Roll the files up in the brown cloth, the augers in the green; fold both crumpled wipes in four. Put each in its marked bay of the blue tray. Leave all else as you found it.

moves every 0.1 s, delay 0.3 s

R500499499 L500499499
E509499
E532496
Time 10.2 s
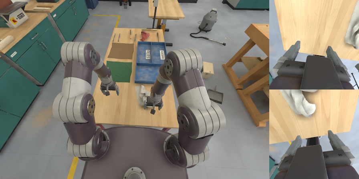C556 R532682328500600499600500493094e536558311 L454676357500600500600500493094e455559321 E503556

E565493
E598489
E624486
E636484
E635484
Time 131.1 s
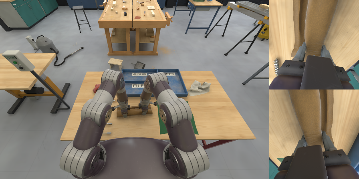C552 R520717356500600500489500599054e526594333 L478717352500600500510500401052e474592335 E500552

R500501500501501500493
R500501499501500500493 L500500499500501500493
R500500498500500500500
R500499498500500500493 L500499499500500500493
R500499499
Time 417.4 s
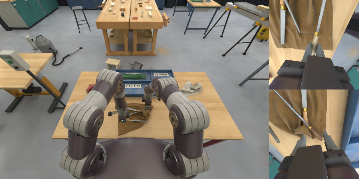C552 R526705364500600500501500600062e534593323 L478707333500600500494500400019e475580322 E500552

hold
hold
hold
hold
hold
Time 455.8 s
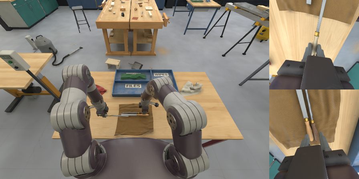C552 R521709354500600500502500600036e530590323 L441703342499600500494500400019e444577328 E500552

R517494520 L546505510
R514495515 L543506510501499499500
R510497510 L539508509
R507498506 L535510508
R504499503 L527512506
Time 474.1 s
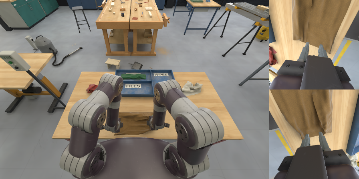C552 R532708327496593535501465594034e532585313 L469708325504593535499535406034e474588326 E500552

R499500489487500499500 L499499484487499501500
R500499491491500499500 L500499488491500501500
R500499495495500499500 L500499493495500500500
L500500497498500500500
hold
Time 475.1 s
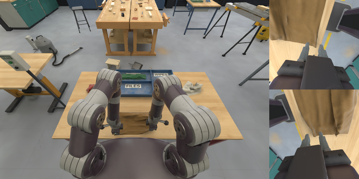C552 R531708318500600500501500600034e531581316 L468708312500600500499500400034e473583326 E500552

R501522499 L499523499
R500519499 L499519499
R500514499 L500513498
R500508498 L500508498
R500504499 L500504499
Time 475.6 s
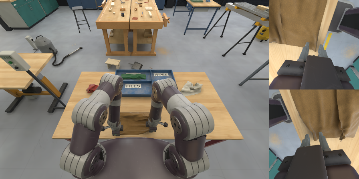C552 R531717317500600499501501600034e531590319 L467717312500600500499500400034e474593329 E500552

L500502500
hold
hold
hold
L500501499
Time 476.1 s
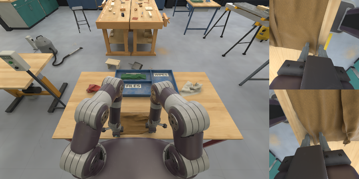C552 R531721318500600500501500600034e530595320 L467722312500600500499500400034e474598331 E500552

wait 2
R500501499500500501497 L500501499500500500497
hold
R500501498499500500497 L500501499499500500497
hold
R500501498500500500497 L500501498500500500497
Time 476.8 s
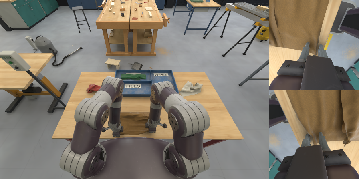C552 R531721318500600501501499600031e531595320 L467722312500600501499501400031e474598330 E500552

hold
R500501498499500500497 L500501498499500500497
hold
R501501498499500500497 L499501498499500501497
hold
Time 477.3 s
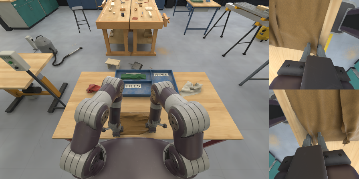C552 R531721318500600501501499600025e530595320 L468722312500600501499501400026e474598330 E500552

R500502497500500500497 L500501498500500500497
hold
R500501498499500500497 L499501498499500500497
hold
R501502498500500501497 L500501498500500500497
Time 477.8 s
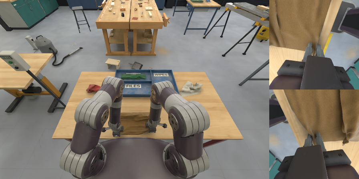C552 R531721318500600501501499600017e530595320 L467722312500600501499501400018e474598330 E500552

hold
R500501497499500500497 L500501498499500500497
hold
R500502498500501500497 L500501499500500501497
hold
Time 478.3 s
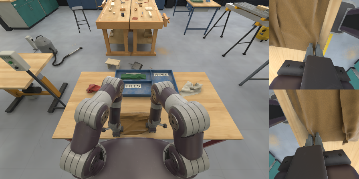C552 R531721318500600501501499600012e531595320 L468722312500600501499501400013e474598330 E500552

L500501498500500500497
hold
L499501499
hold
hold
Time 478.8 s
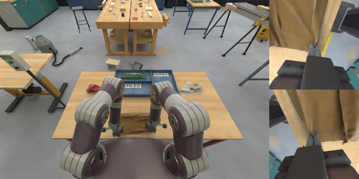C552 R531721318500600501502499600007e530595320 L468722312500600501499501400002e475598330 E500552

L500501499499500500507
hold
hold
hold
hold
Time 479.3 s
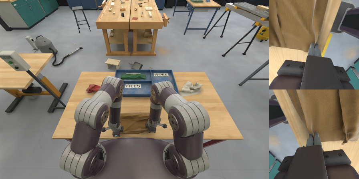C552 R531721318500600501502499600007e530595320 L467722312500600500499500400002e474598330 E500552

L499501499500500500490
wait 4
R501497500 L500495501
R501491502 L500488504
R500484506 L501479508
R500480509 L501474512
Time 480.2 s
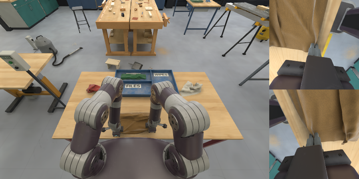C552 R531721318500600501502499600007e530595320 L467722312500600500499500400002e474598330 E500552

R500479511 L501473514
R500480512 L501474517
R500482513 L500476518
R500483514499499500500 L500477519
R500486515497499499500 L501480522497500501500
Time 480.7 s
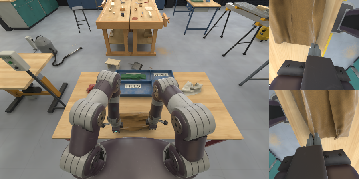C552 R531713322500600501502499600007e532586318 L468711317500600500499500400002e472585328 E500552

R500489516495500499500 L501484525495500501500
R500490518494501499500 L501487526494500501500
R500490519494500499500 L501488526494500501500
R500494518494499499500 L500492526494500501500
R500497518493500499500 L501497527493500501500
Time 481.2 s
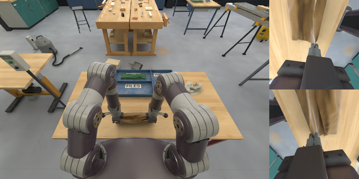C552 R532705330501600496501504600007e534580319 L468699329499600496499496400002e468573326 E500552

R500501518492500498500 L501502527492500501500
R500503519492500499500 L501504527492500501500
R500505519493500499500e499514523 L500507527493500500500e499512507
R500507517494500499500 L500510526494500500500
R500509516495500500500 L500514525495500500500
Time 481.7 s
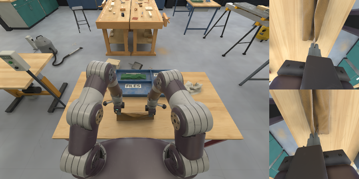C552 R532703340503599483501517599003e535582324 L468697344497598483499483402002e466575329 E500552

R500510516496500500500 L501516522496500500500
R501508512497500500500 L501513518497500500500
R501506508498500500500 L500509513498500500500
R500503504 L500504506
hold
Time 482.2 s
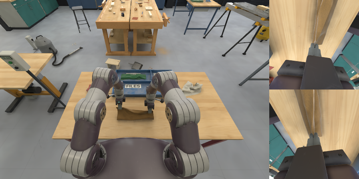C552 R532707349503596472501528596003e535592332 L468702357496596472499472404002e465590336 E500552

hold
hold
hold
R500500501 L500502502
R500500503501500500500 L500504504501500500500
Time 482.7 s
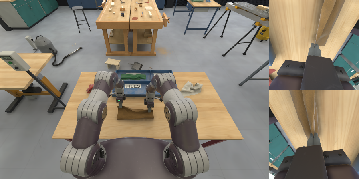C552 R532709352503595469501531595003e535596334 L468706362496595469499469405002e465596338 E500552

R499501504502500500500 L500505507502500500500
R499502505503500500500 L501506510503500499500
R499502506 L501508511503500499500
R499502506502500500500 L501508511503500500500
R499504506503500500500 L501509509503500500500
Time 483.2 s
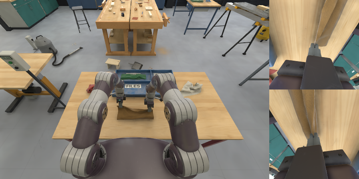C552 R532710353503596471501529596003e535596334 L468708364496595470499470404002e465598338 E500552

R500505505504500500500 L501509508503500500500
R500505505504500500500 L500510508503500500500
R500505505503500501500 L500510508504500500500
R500504504502500501500 L500508506
R500503503502500500500 L500505504502500500500
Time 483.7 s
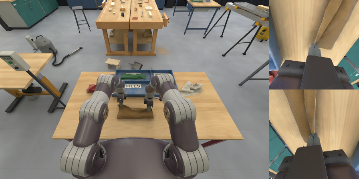C552 R531712357504597476501524597003e535598334 L469713369497597475499475403002e465604339 E500552

L500502502
L500500500501500500500
hold
hold
hold
